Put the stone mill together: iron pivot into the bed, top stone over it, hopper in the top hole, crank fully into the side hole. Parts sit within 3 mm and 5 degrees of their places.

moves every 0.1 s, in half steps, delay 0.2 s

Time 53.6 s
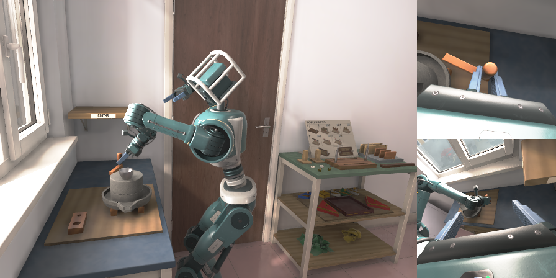C514 R444546637431546444444515582110e517569715 L391621583432572486481501598020e430549523

L522498483500472500500
L512498479500484500500
L506500483
L502500490500498500500
hold
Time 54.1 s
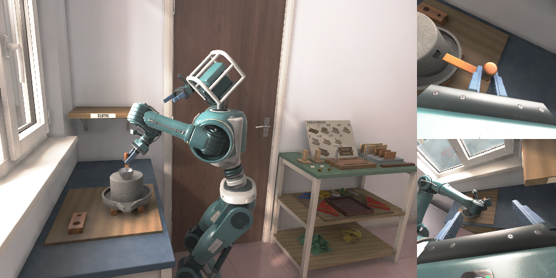C514 R444546637431546444444515582110e517568715 L399620582440572465451501587020e431550532

L500500500
hold
hold
L501500496
L503498493
L502498488
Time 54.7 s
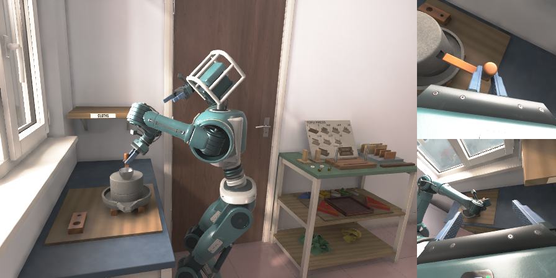C514 R444546637431546444444515582110e517568715 L399620580440572465450501587020e430550531

L504498484
L505498481501500498500
L505498481
L504500489
hold
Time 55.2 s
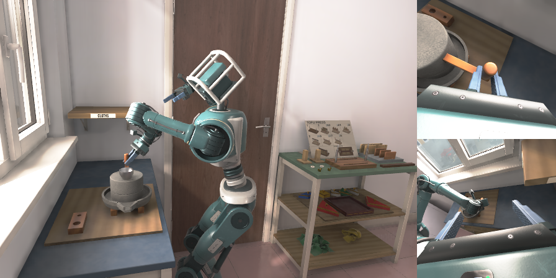C514 R444546637431546444444515582110e517568715 L400620576441572465450501587020e430549527

hold
L504500491
L505500481
L505500476
L507500475
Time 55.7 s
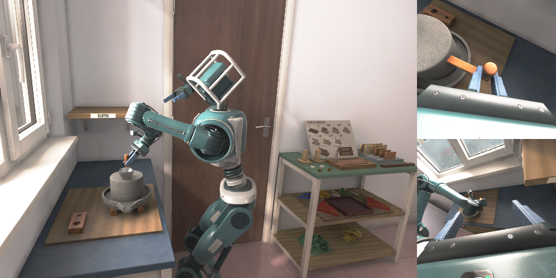C514 R444546637431546444444515582110e517568715 L401620574441572465450501587020e430549525

L507500477
L505500482
L504500489500498500500
L503500493
hold
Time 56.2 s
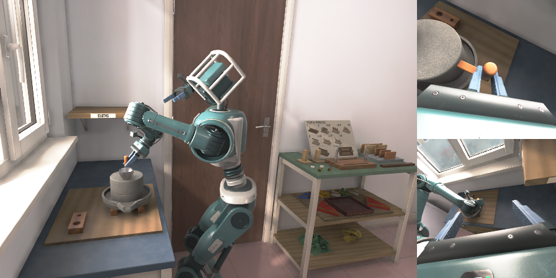C514 R444546637431546444444515582110e517568715 L403620568441572465450501587020e431548520

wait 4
L501500498
hold
hold
L501500498500500500522
hold
hold
hold
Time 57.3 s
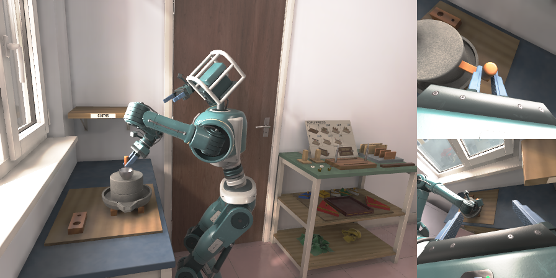C514 R444546637431546444444515582110e517568715 L403620568441572465450500586025e431548519

hold
hold
L505494504
L514484508
L523474513
L526468516
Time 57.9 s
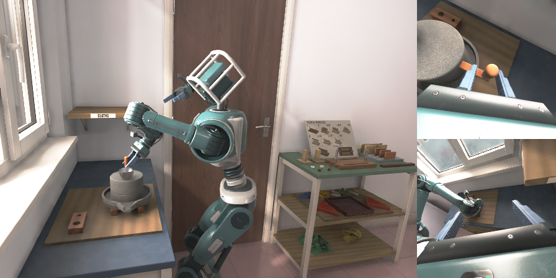C514 R444546637431546444444515582110e517568715 L403619568441572465450501586042e431548519

L528464517
L528462517
L526450516e515466512
L527436514e527442513
L523434513499500502500e532438510
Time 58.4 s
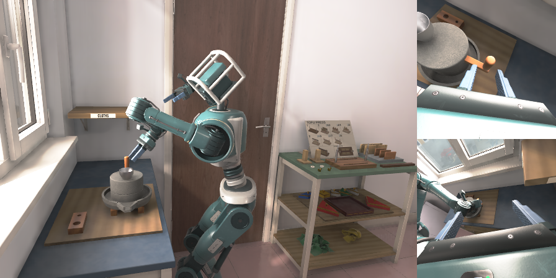C514 R444546637431546444444515582110e517568715 L410611572440572465450500586042e433543522

L515444510e525458503
L507464505e513480499
L502486501
hold
hold
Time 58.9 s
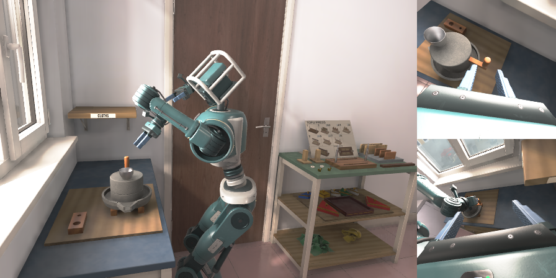C514 R444546637431546444444515582110e516569715 L415596575440572465450500587042e439531524

hold
hold
L500500500
hold
hold
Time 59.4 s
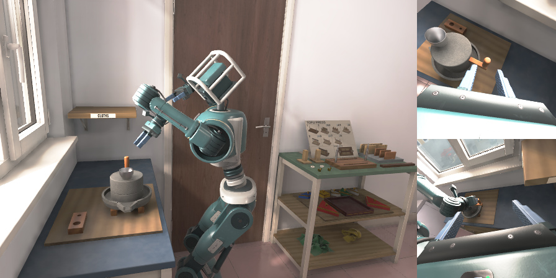C514 R444546637431546444444515582110e516569715 L415596575440572465450500586042e439531524

hold
hold
hold
hold
hold
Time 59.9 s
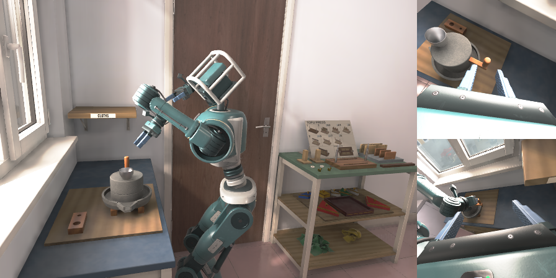C514 R444546637431546444444515582110e516569715 L415596575440572465450500586042e439531524

done
